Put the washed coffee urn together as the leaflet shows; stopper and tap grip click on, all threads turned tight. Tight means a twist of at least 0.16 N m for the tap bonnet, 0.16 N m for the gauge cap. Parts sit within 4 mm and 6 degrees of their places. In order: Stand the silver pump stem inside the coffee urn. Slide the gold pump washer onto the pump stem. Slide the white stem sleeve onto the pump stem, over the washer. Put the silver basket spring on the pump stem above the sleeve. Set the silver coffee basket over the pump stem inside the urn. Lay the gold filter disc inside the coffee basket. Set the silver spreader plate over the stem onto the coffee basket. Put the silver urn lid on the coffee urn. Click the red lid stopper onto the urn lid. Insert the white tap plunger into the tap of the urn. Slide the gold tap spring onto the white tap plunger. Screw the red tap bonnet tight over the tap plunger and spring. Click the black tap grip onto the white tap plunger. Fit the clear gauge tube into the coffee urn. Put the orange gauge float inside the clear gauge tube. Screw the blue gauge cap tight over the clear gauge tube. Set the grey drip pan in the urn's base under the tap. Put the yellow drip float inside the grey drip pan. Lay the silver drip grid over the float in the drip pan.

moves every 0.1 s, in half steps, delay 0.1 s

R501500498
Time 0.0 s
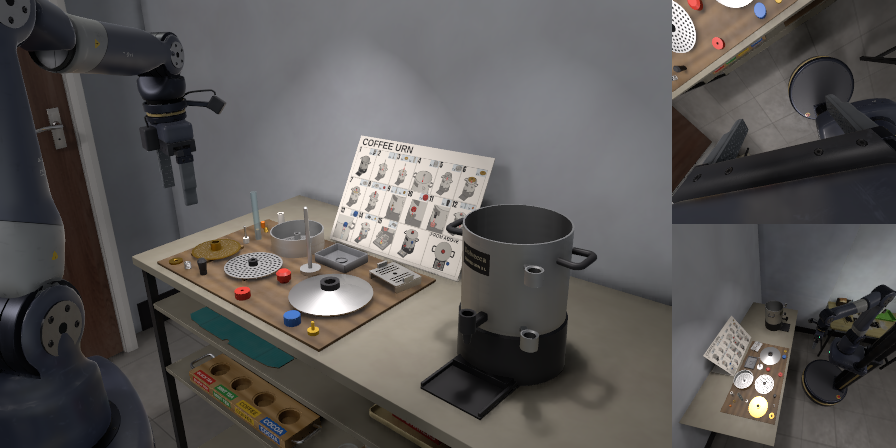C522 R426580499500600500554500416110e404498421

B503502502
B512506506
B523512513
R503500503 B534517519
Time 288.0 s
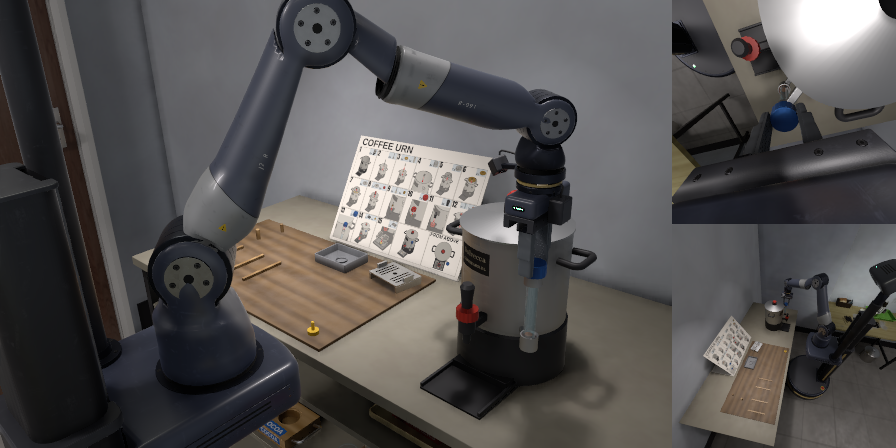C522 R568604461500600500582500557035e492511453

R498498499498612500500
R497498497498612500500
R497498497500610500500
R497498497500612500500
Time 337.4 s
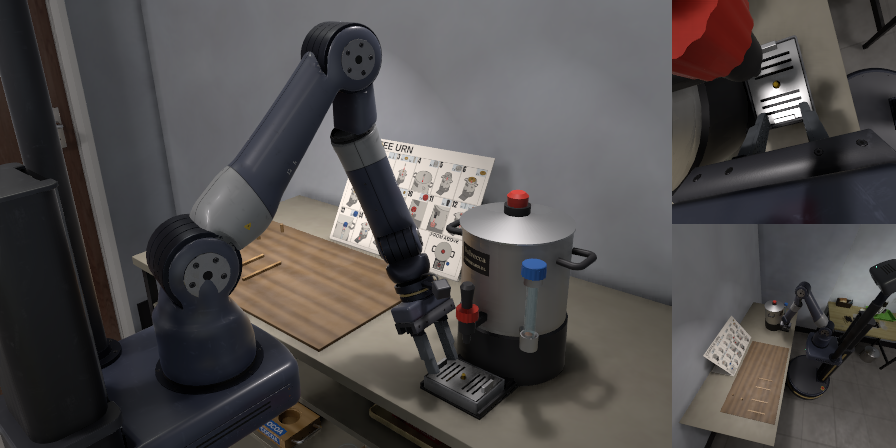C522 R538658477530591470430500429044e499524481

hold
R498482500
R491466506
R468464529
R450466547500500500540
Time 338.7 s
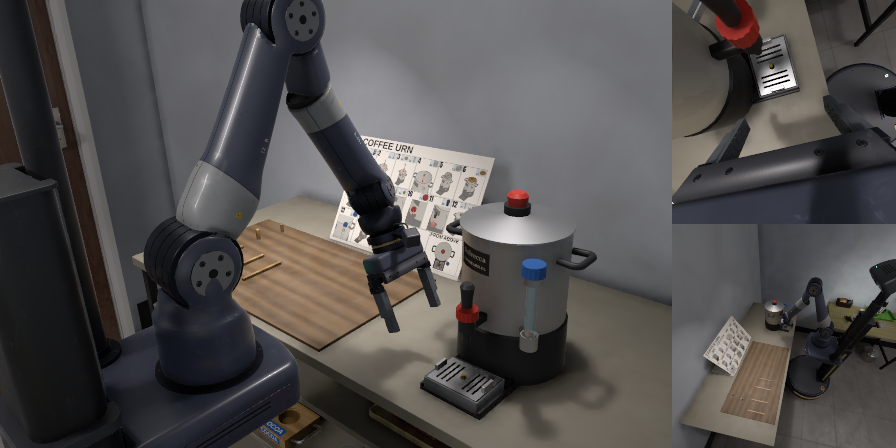C522 R526638485529591471429500429110e479510477

hold
R500498500
hold
hold
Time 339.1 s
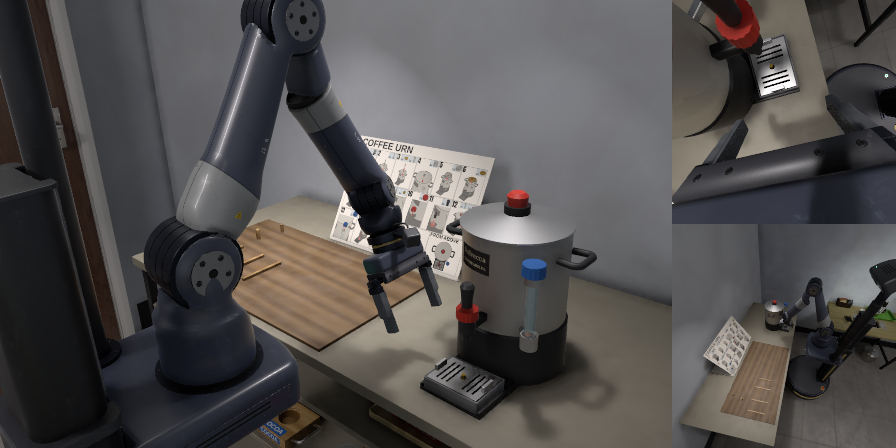C522 R526638485529591470429500429110e479510477

hold
hold
hold
hold
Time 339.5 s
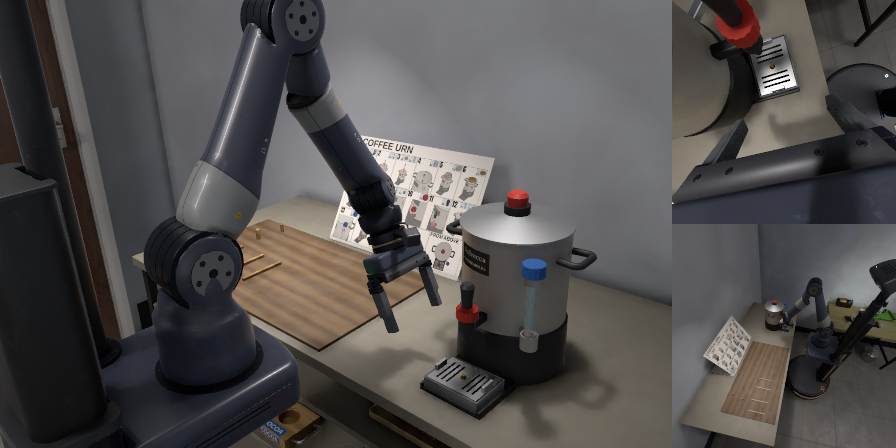C522 R526638485529591470429500429110e479510477

done
